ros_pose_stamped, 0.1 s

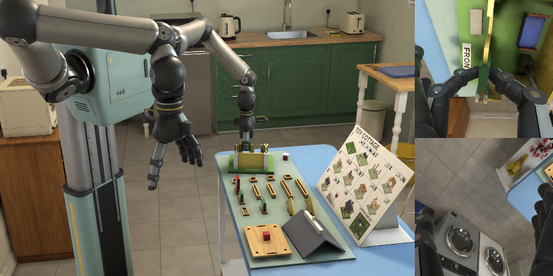R 496 -253 1242, 0 0 -100, 0 100 0, 126, tips 0 -75 145, 23 74 147, 0 74 147, -23 74 147. L 172 640 901, -5 9 -99, 49 -87 -10, 6, tips 0 13 144, 23 -80 145, 0 -10 146, -23 -79 145. Base. Camera 1115 -977 1722, -54 75 -39, 82 57 -3
right_pose: {position: {x: 0.4961, y: -0.2526, z: 1.2423}, orientation: {x: 0.000, y: -1.000, z: 0.000, w: 0.001}}
right_gripper: {position: 0.1261}
right_thumb: {thumb_x: 0.0000, thumb_y: -0.0753, thumb_z: 0.1451}
right_index: {index_x: 0.0230, index_y: 0.0736, index_z: 0.1467}
right_middle: {middle_x: 0.0000, middle_y: 0.0736, middle_z: 0.1467}
right_ring: {ring_x: -0.0230, ring_y: 0.0736, ring_z: 0.1467}
left_pose: {position: {x: 0.1719, y: 0.6402, z: 0.9010}, orientation: {x: -0.966, y: -0.252, z: 0.013, w: 0.050}}
left_gripper: {position: 0.0055}
left_thumb: {thumb_x: 0.0000, thumb_y: 0.0132, thumb_z: 0.1442}
left_index: {index_x: 0.0230, index_y: -0.0795, index_z: 0.1447}
left_middle: {middle_x: 0.0000, middle_y: -0.0100, middle_z: 0.1458}
left_ring: {ring_x: -0.0230, ring_y: -0.0795, ring_z: 0.1448}
base: {forward: 0.0000, left: 0.0000, turn_left: 0.000}

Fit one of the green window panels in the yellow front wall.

right_pose: {position: {x: 0.4960, y: -0.2527, z: 1.2424}, orientation: {x: 0.000, y: -1.000, z: 0.000, w: 0.000}}
left_pose: {position: {x: 0.1715, y: 0.6401, z: 0.8959}, orientation: {x: -0.966, y: -0.252, z: 0.013, w: 0.050}}
left_gripper: {position: 0.0000}
left_thumb: {thumb_x: 0.0000, thumb_y: 0.0020, thumb_z: 0.1397}
left_index: {index_x: 0.0230, index_y: -0.0794, index_z: 0.1448}
left_middle: {middle_x: 0.0000, middle_y: 0.0070, middle_z: 0.1381}
left_ring: {ring_x: -0.0230, ring_y: -0.0794, ring_z: 0.1449}
base: {forward: 0.0001, left: -0.0001, turn_left: 0.000}
